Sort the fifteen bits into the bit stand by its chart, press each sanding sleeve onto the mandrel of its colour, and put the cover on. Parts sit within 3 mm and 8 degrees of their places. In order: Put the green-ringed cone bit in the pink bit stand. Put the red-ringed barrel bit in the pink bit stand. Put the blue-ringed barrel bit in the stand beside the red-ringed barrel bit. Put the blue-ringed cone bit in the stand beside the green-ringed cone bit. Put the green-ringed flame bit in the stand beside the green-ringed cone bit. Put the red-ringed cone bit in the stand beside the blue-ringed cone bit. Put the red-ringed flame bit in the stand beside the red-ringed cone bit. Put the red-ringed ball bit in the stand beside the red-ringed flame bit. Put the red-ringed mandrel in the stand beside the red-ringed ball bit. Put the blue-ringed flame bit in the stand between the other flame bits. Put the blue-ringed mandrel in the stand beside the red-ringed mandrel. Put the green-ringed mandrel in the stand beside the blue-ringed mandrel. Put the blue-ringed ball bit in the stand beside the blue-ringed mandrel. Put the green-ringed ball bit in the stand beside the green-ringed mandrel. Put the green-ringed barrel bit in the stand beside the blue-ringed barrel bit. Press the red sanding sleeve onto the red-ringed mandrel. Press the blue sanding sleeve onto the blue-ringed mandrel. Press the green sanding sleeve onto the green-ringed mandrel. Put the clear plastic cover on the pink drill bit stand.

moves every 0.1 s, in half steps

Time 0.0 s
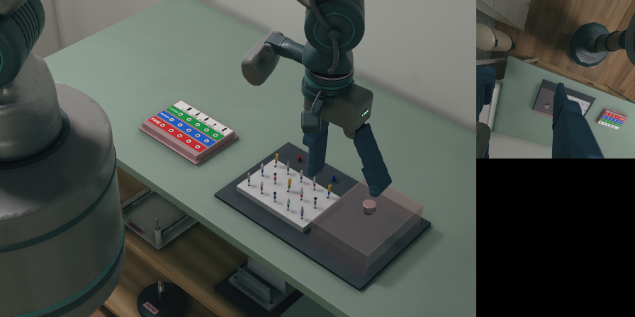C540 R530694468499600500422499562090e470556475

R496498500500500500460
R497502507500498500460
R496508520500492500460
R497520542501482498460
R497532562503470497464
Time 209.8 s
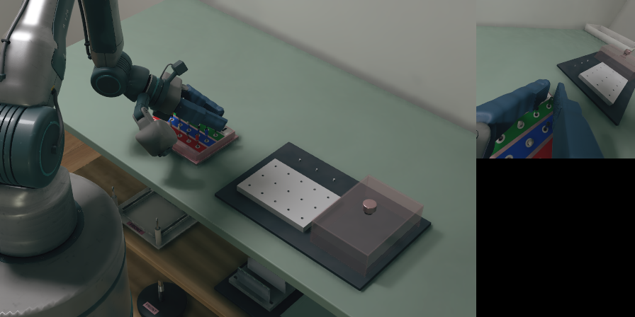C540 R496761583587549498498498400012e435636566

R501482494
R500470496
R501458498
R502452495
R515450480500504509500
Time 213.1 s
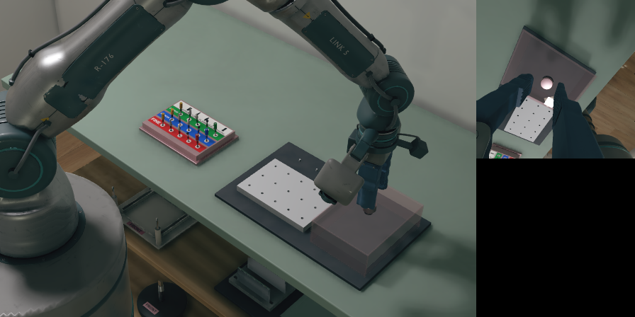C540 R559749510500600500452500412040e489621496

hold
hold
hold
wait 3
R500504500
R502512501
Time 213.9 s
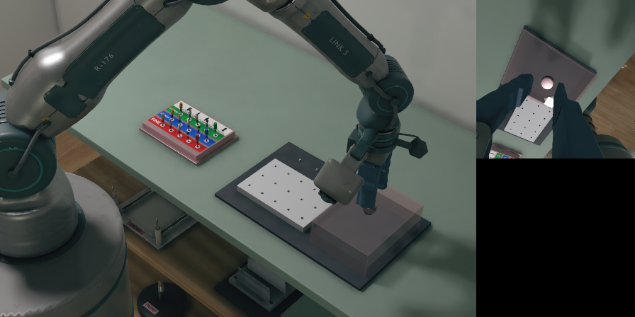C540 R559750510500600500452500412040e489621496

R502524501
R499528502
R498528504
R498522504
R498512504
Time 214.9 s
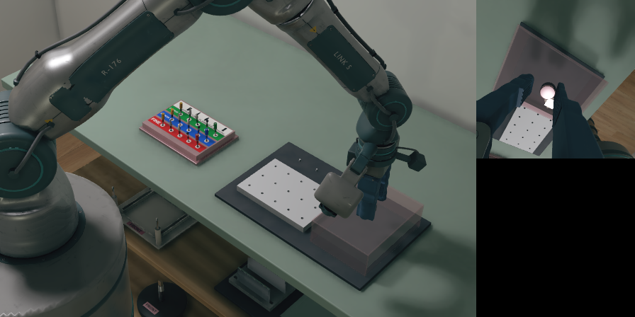C540 R560757511500600500452500412032e493626497

hold
hold
R498498499500500500500
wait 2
R496490498
R496482498
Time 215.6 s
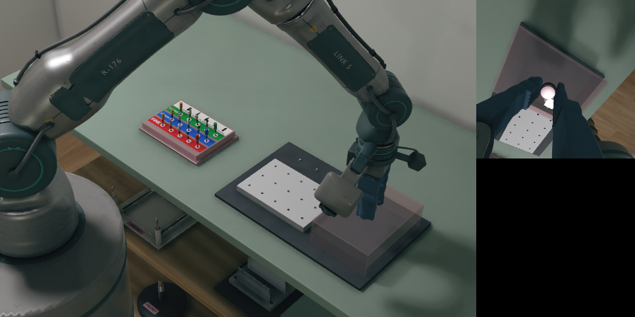C540 R560757511500600500452500412024e493626497

R498466499
R497452501
R497436501
R492432503500502500500
R472440523500514500500
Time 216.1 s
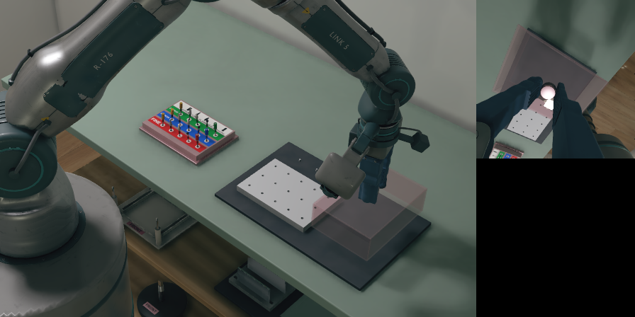C540 R560745511500600500452500413024e487620496

R448458547500526500500
R427478566500534500500
R420490572502538501500
R417496573502540501500
R418496571502540501500
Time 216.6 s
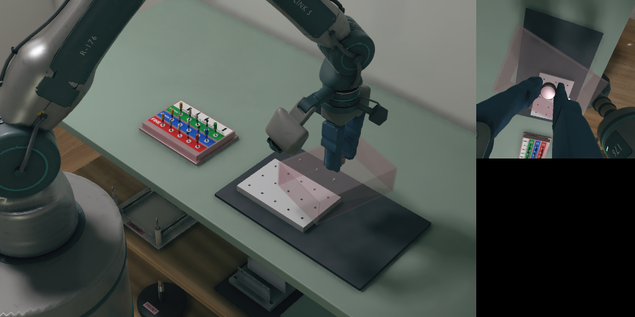C540 R543740527501600500428500431024e476612503

R417496573501540503500
R417496573501540503500
R419496574502540501500
R417496573502540501500
R417494573502540501500
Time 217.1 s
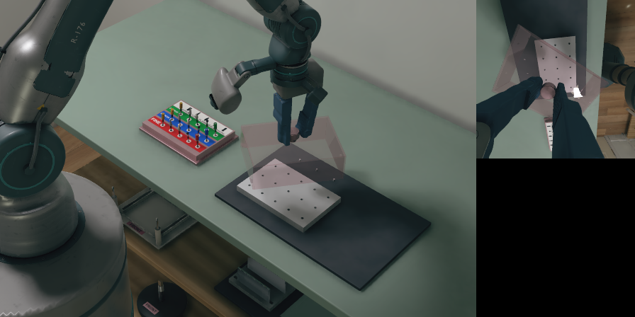C540 R523740546501600499408500462024e465607511

R419494574502540501500
R417496575502540501500
R418496575502540501500
R417496573502538501500
R419496574504538502500
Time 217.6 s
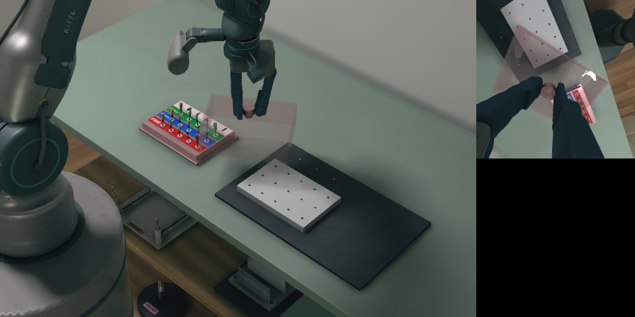C540 R502740565501600499400501497024e455605520

R419496574504540502500
R419496574501540503500
R419496574501540503500
R420498572502540501500
R424502567502536501500
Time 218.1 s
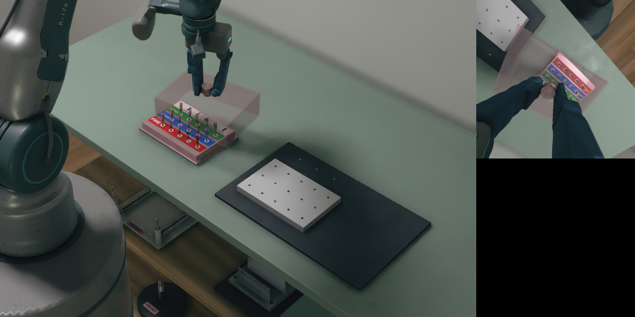C540 R482740584500600499406501533024e446606528

R435504559502530501500
R455508541502520501500
R475512522502510501500
R492508508502504501500
hold
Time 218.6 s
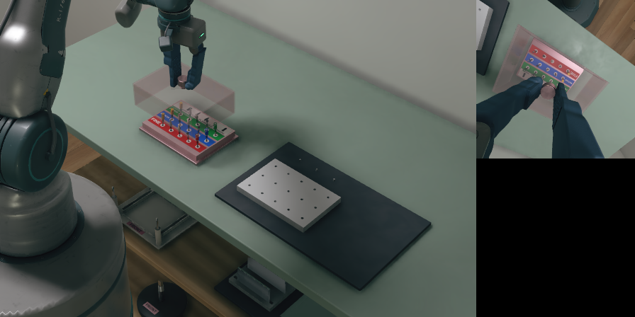C540 R471743593500600500412500548024e442608535

R501496498
hold
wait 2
R502496496
hold
R502496496
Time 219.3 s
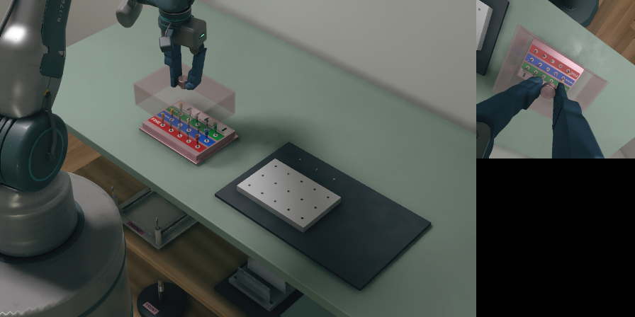C540 R472743593500600500412500548024e443608534

hold
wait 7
R507504494
R512512492
R510526493
R503534497
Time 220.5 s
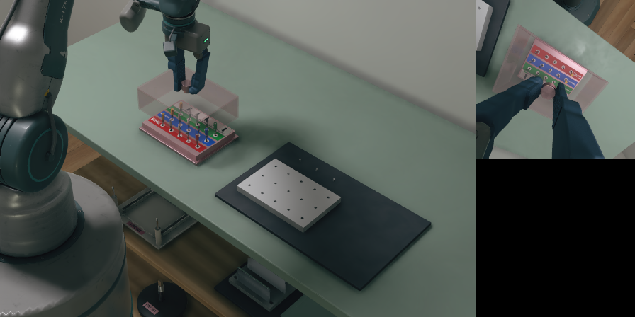C540 R473746593500600500412500548024e444610536

R499534497
R499528497
R499520497
R499514497
R499510497
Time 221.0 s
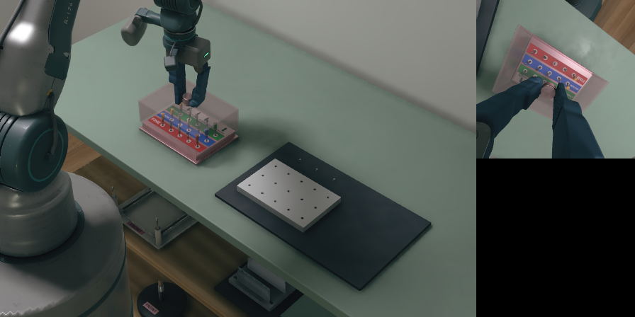C540 R473754593500600500412500548024e446614540

R501506498
R501502498
hold
hold
R499502497
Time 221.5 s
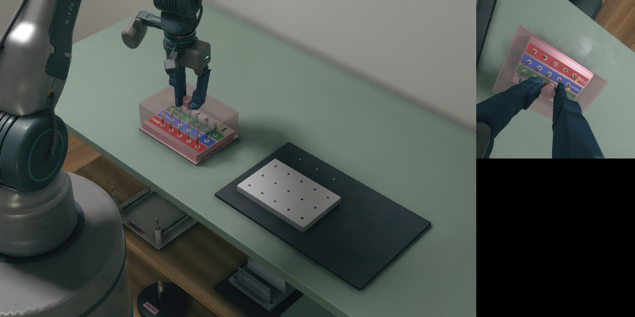C540 R473755593500600500412500548024e447614541

R499508497
R499510497
R499508497
R499504497
hold
R501500498
hold
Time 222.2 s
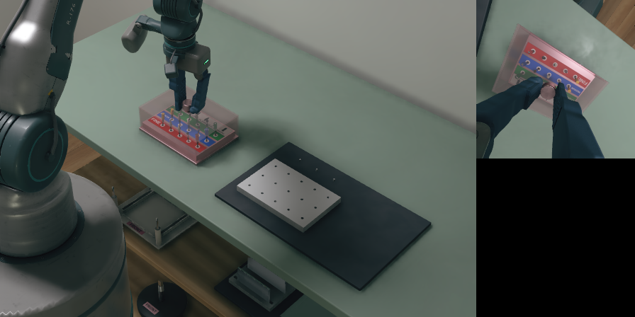C540 R473757593500600500412500548024e447616542

hold
R501498498
R501498498500500500512
hold
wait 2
R499496497
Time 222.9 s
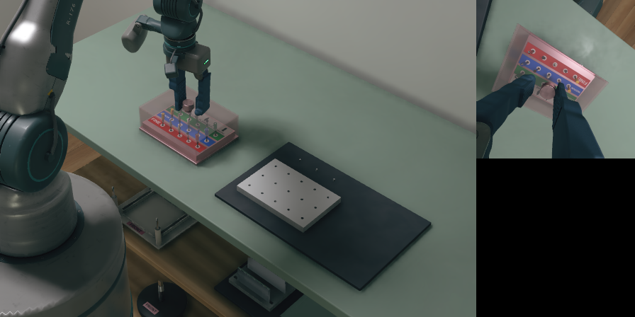C540 R473757593500600500412500548036e448616542

R498492499
R496484498
R496466498
R496450498
R498438499
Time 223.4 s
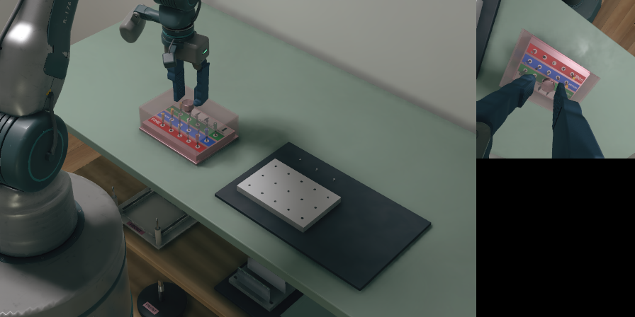C540 R473750593500600500412500548036e446613539

R498432499
R499438497
R499450497
R501468498
R500480500
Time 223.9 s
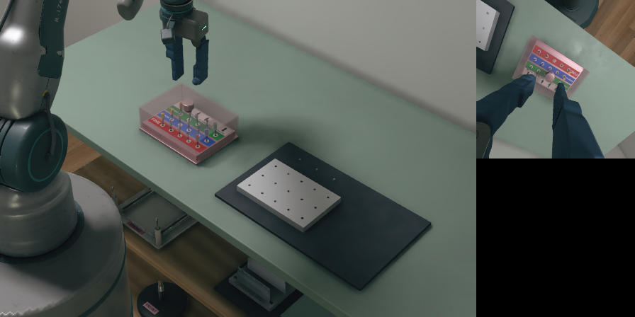C540 R473738593500600500412500548036e442607532

hold
hold
hold
hold
hold
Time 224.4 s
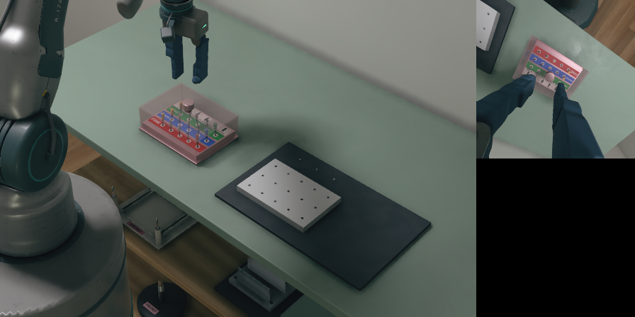C540 R473737593500600500412500548036e442606532

hold
hold
hold
hold
hold
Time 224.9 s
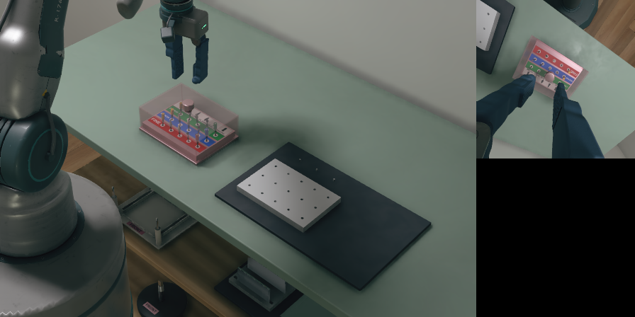C540 R473737593500600500412500548036e442606532

done
